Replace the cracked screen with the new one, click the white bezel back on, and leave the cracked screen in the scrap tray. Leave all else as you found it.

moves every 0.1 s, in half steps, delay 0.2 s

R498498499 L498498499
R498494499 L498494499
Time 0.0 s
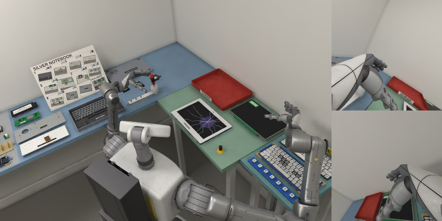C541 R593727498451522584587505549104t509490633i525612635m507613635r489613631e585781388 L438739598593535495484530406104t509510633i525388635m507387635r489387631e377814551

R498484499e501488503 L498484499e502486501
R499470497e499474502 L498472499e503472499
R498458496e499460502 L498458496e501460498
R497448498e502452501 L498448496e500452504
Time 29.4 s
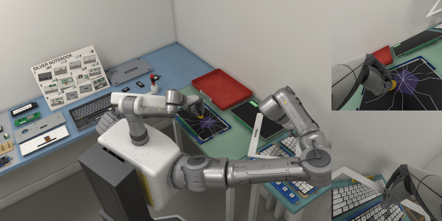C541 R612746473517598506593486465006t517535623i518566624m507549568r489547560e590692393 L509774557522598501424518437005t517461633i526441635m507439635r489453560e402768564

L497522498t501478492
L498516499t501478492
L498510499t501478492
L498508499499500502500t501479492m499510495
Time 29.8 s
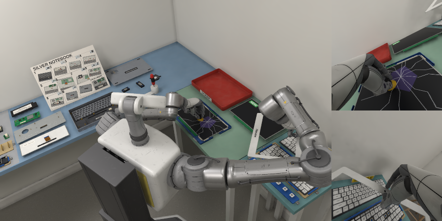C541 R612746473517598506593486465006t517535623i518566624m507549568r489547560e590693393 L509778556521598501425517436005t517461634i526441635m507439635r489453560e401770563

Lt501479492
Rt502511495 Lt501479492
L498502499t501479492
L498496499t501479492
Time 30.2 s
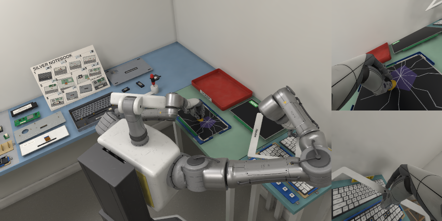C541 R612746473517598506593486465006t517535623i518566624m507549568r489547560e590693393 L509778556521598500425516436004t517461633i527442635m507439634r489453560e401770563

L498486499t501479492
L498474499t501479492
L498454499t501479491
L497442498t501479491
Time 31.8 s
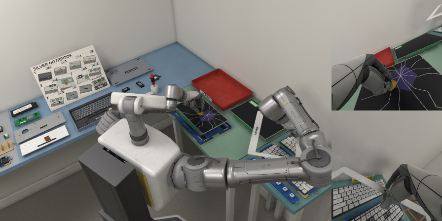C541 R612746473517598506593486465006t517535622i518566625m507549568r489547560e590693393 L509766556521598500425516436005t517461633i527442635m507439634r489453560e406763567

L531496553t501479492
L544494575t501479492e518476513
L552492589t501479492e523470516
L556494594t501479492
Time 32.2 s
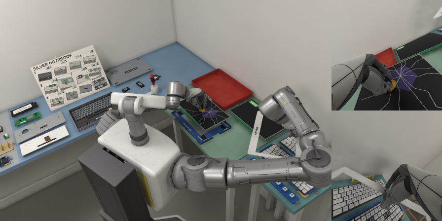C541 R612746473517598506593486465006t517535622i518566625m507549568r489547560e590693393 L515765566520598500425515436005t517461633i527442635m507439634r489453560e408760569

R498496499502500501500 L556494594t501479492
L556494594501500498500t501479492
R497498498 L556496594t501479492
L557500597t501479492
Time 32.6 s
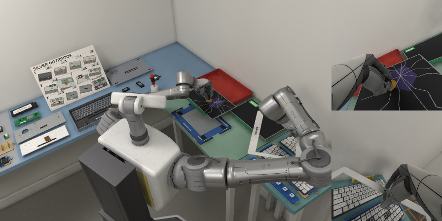C541 R612746473517598506593486465006t517535622i518566625m507549568r489547560e590692393 L527765586520598499424515436005t517461633i527442635m507439634r489453560e416755572

L557504597t502479492
L556504594t502479492
L554504590501498498500t502479492
Rt501510497 L550502583t502479492
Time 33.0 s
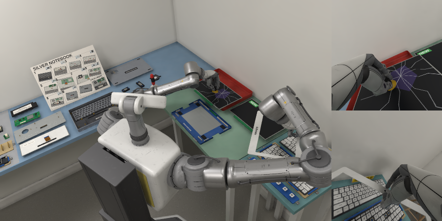C541 R612746473517598506593486465006t517535622i518566625m507549568r489547560e590693393 L538766603520598499424514436005t517461633i527442635m507439634r489453560e424750572

L538502565t502479492
L524498542503500499500t502479492
L509498520t502479492
L501496505t502479492
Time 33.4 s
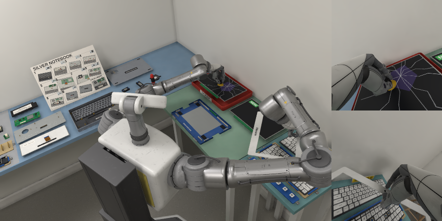C541 R612746473517598506593486465006t517535623i518566625m507549568r489547560e590692393 L548768620519598498424514436005t517461633i527442635m507439634r489453560e438743571

Lt502479492
Lt502479492
Lt502479492
L497498498t502479492
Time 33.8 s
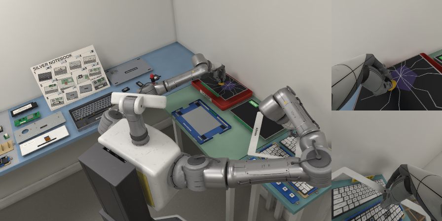C541 R612746473517598506593486465006t517535623i518566625m507549568r489547560e590692393 L548768621519598499424514436005t517461633i527442635m507439634r489453560e439743571

Rt501510496i502491496 L497506498t502479492
L497518498t502479492e501504498
L497532498t502479492
L496540500501500498500t502479492
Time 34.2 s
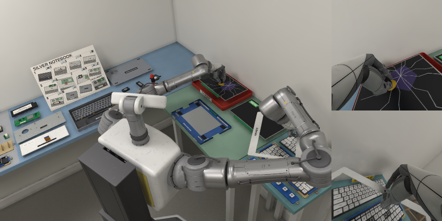C541 R612746473517598506593486465006t517535623i519566625m507549568r489547560e590692393 L548769620519598499424515436005t517461633i527442635m507439634r489453560e439743571

L498538499t502479492
L497530498t502479492
L497518498t502479492
L496510500t502479492
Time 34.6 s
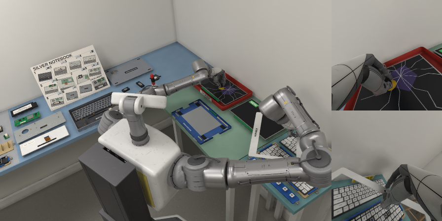C541 R612746473517598506593486465006t517535623i519566625m507549568r489547560e590693393 L548778620520598500424515436005t517461633i527442635m507439634r489453560e438747570

L494504499507500492500t502479492
L491504495515500483500t502479492
L488504493520500475500t502479492
L486506492522500471500t502479492
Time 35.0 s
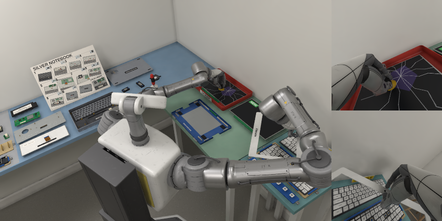C541 R612746473517598506593486465006t517535623i519566625m507549568r489547560e590693393 L548779620525597505425523437005t517461633i527441636m507439635r489453560e435751569

L485504491523500469500t502480493i496512495
L486504489526500469500t501481493m498512494
L487504490527500467500t501482493i496514494
L487506490524500468500t501482493
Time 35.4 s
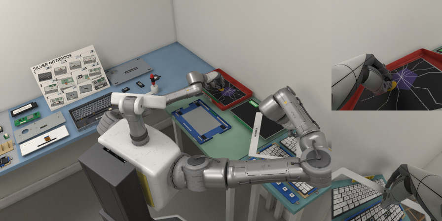C541 R612746473517598506593486465006t517535623i519566625m507549568r489547560e590693393 L547779619544588520433547443005t517459633i526440636m507437635r489453560e426765564

L489506491522500471500t501483494
L491504492520500475500t501484494
L493504496512500484500t501484494
L497498501500500500500t500484494i496516494
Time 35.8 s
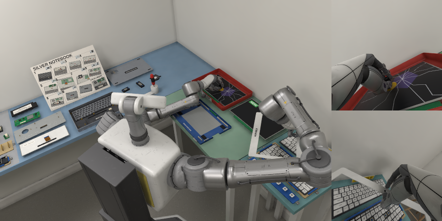C541 R612746473517598506593486465006t517535623i519566625m507549568r489547560e590693393 L546778619560573533444567452004t517458633i527439636m505437636r489453560e424778554

L498496503t500484494
Lt500483494m501513493
Lt501481493i497513495m501511495
Lt501480493
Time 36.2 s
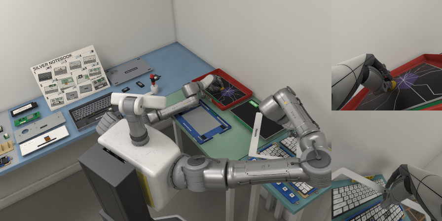C541 R612746473517598506593486465006t517535623i519566625m507549568r489547560e590693393 L546778619559574532443567452004t517460633i526442636m506439635r489453560e424778555

Lt501480492i496511495
L497494498t501480492
L497486498t501480492m499511494
L497480501t501480493i497512495
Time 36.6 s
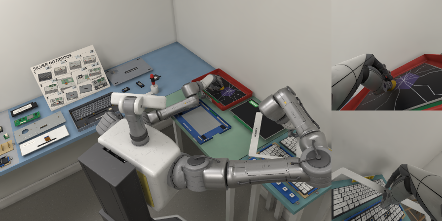C541 R612746473517598506593486465006t517535623i519566625m507549568r489547560e590693393 L546777619560573533443567452004t517460633i526442636m507439635r489453560e424778554

L497476501t501480493i497513495
L498482499t501480493
Lt501480492
Lt501480492
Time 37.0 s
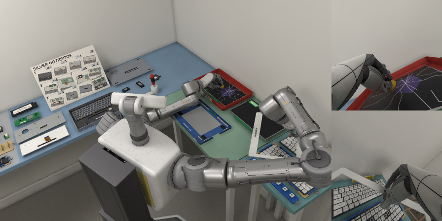C541 R612746473517598506593486465006t517535623i519566625m507549568r489547560e590693393 L546774619560573533443567452004t517461634i526442636m506439634r489453560e423777556

Lt501480492
Lt500480492
L497494498t500480492
L499488495t500480492
L509478482498502503500t500480492
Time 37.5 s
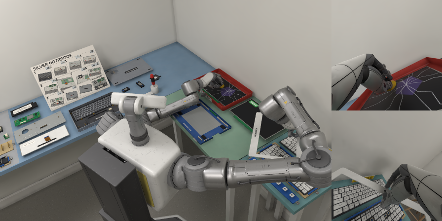C541 R612746473517598506593486465006t517535623i519566625m507549568r489547560e590693393 L546774619560573533443567452004t517460634i526442636m506439634r489453560e424777556

L520468463496506507500t500480492
L533466441494508510500t500480492
L543468421492510514500t500480492m499510495
L551476410490510517500t500480492
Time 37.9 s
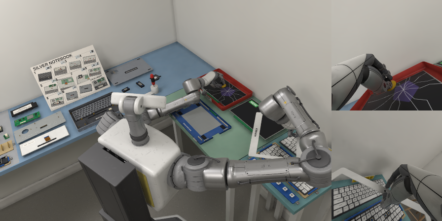C541 R612746473517598506593486465006t517535623i519566625m507549568r489547560e590693393 L549769613558576530440564452004t517460634i526442636m506439634r489453560e424774558

L553484406489512519500t500480492m500510495
L554490404489512519500t500481492e555466505
L554492402490512517500t500481492e560466501
L554494404490512517500t500480492
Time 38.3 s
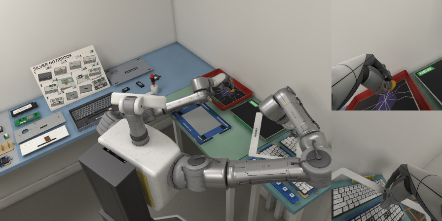C541 R612746473517598506593486465006t517535623i519566625m507549568r489547560e590693393 L559766595550584520430553453003t517460633i526442636m506439634r489453560e433768560

L554496404490512517500t500480492
L553498406490512517500t499480492
L551500410490512517500t499480492
L547504416490512517500t499480493
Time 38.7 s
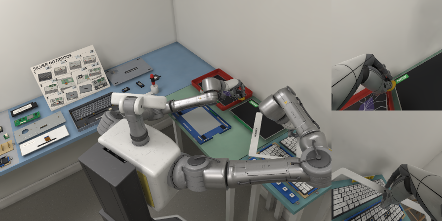C541 R612746473517598506593486465006t517535623i519566625m507549568r489547560e590693393 L572766572539592509419539456004t517461633i526442636m507439634r489453560e449761557

L543510423490512517500t499480493
L539516430490512517500t499480492
L536518435490512517500t499480492
L529514447492508514500t499480492
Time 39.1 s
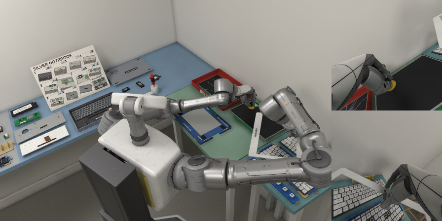C541 R612746473517598506593486465006t517535623i519566625m507549568r489547560e590693393 L582769556527596499411525461004t517461634i526442636m507439634r489453560e461756552

L521508461495506509500t499480492e531478483
L511502478t499480492e517486491
Lt499480492
L497498498t499480492
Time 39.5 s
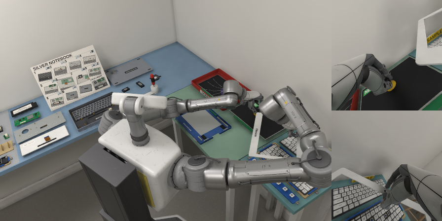C541 R612746473517598506593486465006t517535623i519566625m507549568r489547560e590693393 L587771547520598494408517464004t517460633i526442636m507439634r489453560e468752549

Lt499480492
Lt499481492
Lt499481492e502486508
Lt499480492e497466524
Lt499480493e494450534
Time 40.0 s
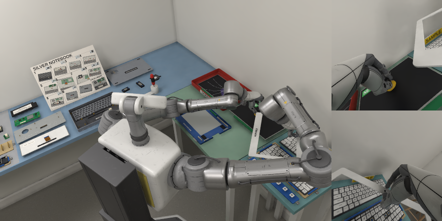C541 R612746473517598506593486465006t517535623i519566625m507549568r489547560e590693393 L587771547520598494408517464004t517460633i526442636m507439634r489453560e468752548

Lt499480493e493442535
Lt499480493e497454524
Lt499480492
L497498498497502501500t498480492
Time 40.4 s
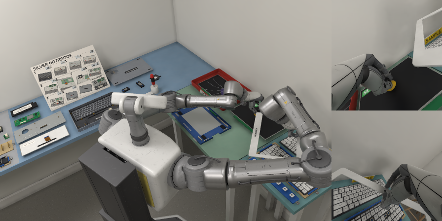C541 R612746473517598506593486465006t517535623i519566625m507549568r489547560e590693393 L587772547520598494408517464004t517461634i526442636m507439634r489453560e466741556

Lt498480492
L497496501t498480492
Lt498480492
L497502501502500497500t498481492
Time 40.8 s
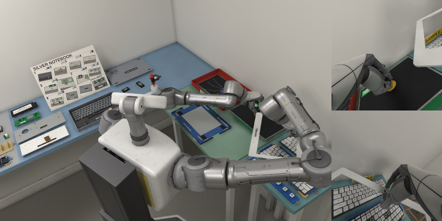C541 R612746473517598506593486465006t517535623i519566625m507549568r489547560e590693393 L587772547520598493408516465004t517460634i526442636m507439634r489453560e466741556

L496510500504500493500t498481492
L494520499503500490500t498481493m499509496
L494524499503500490500t498480493
L496524500502500492500t498480493
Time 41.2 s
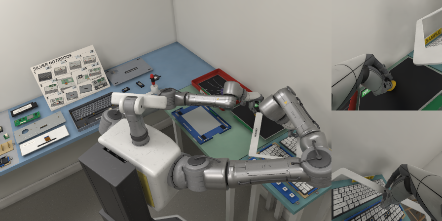C541 R612746473517598506593486465006t517535623i519566625m507549568r489547560e590693393 L587772547522597494408519465004t517461633i526442636m507439634r489453560e465742556

L497518498501500494500t498480492i497513494m500510495
L497512498t498479492i496514494
Lt498480492
L498506499t498480493i496513495m500511495
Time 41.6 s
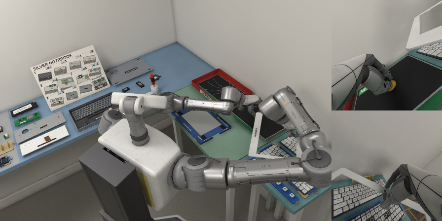C541 R612746473517598506593486465006t517535623i519566625m507549568r489547560e590693393 L587777547527596496409525466003t517460634i526442636m505439634r489453560e463748556

Lt497481493
L497502501t497481492
L497496501t497480492
L498480499t497481492
L498458499t497480492
